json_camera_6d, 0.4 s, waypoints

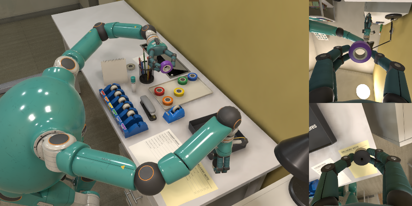R 227 216 1037, 0 73 68, 10 68 -73, 25, tips 0 -20 144, 12 22 146, -12 22 146. L 45 -155 1185, 31 73 -62, 95 -19 25, 46, tips 0 32 145, 12 -31 147, -12 -31 147. Base. Camera 985, 0 -74 -68
{"right": {"position": [0.227, 0.216, 1.037], "rotation": [0.995, -0.071, 0.074, 0.103, 0.677, -0.728], "gripper": 0.025, "thumb": [0.000, -0.020, 0.144], "index": [0.012, 0.022, 0.146], "middle": [-0.012, 0.022, 0.146]}, "left": {"position": [0.045, -0.155, 1.185], "rotation": [-0.059, 0.661, 0.748, 0.950, -0.194, 0.245], "gripper": 0.046, "thumb": [0.000, 0.032, 0.145], "index": [0.012, -0.031, 0.147], "middle": [-0.012, -0.031, 0.147]}, "base": [0.000, 0.000, 0.000]}

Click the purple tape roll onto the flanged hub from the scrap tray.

{"right": {"position": [0.227, 0.216, 1.037], "rotation": [0.995, -0.071, 0.074, 0.103, 0.678, -0.728], "gripper": 0.010, "thumb": [0.000, 0.021, 0.119], "index": [0.012, -0.015, 0.127], "middle": [-0.012, -0.016, 0.126]}, "left": {"position": [0.045, -0.155, 1.186], "rotation": [-0.059, 0.661, 0.748, 0.950, -0.193, 0.245], "gripper": 0.031, "thumb": [0.000, 0.016, 0.141], "index": [0.012, -0.019, 0.144], "middle": [-0.012, -0.017, 0.144]}, "base": [-0.001, 0.003, 0.045]}
